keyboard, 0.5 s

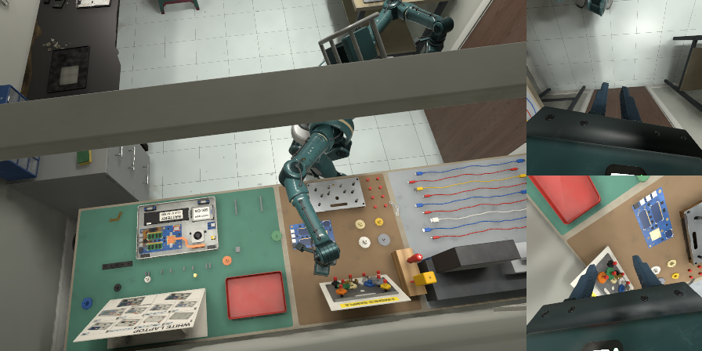R 164 1248 190, 0 100 0, 16 0 99, 64. L 730 1264 1140, 0 100 1, 18 -1 98, 22. Base. Camera 1529, -3 92 40, 100 3 0

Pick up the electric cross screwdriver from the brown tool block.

B 63 8 4.0
